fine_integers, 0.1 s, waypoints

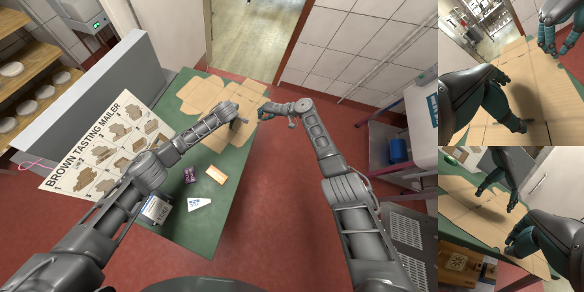R 702 -189 903, 14 21 -97, 44 86 25, 3, tips 15 37 125, 21 55 126, 4 56 125, -13 55 122. L 680 -33 908, 3 -1 -100, -98 17 -3, 96, tips 16 8 123, 22 -106 124, 4 -107 126, -13 -107 122. Base. Head 5 66. Camera 219 5 1567, 41 3 -91, 8 -100 0
70191,-18947,90294,7174,29491,3718,284,1529,3749,12461,2100,5482,12589,366,5582,12545,-1252,5451,12203,67976,-3292,90819,-20115,23970,-454,9600,1578,814,12338,2162,-10593,12416,399,-10725,12577,-1254,-10686,12156,0,0,0,810,11517

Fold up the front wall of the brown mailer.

70127,-18856,90289,7177,29502,3712,0,1531,4537,12315,2102,4814,12491,366,5083,12544,-1249,5222,12192,66910,598,93534,-20158,23937,-341,9600,1472,1194,12333,2151,-10532,12432,397,-10673,12493,-1257,-10691,12154,-3,-12,7,711,11503
